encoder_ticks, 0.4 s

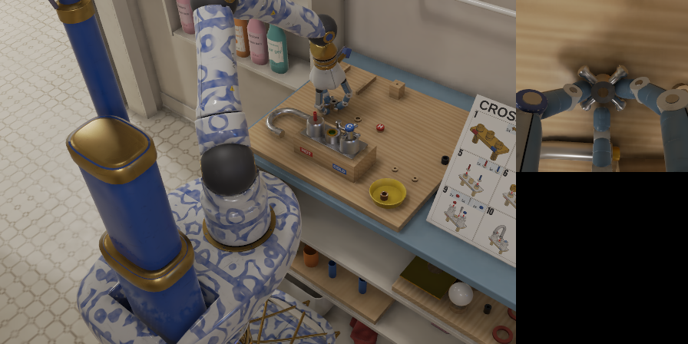R joints -48 45 -49 105 47 44 96, 541 103 779, 13 0 -99, -49 -87 -7, 26, tips 0 -20 147, 20 11 147, -17 10 147. Torso joints 431. Base. Camera -485 -652 1799, 49 52 -70, 65 -76 -10
1496,2562,1496,3237,2586,2550,3139,26,0,-20,147,20,11,147,-17,10,147,431,0,0,2048

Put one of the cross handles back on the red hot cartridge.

1496,2561,1496,3237,2586,2549,3139,21,0,-20,147,20,11,147,-11,6,147,431,0,0,2048
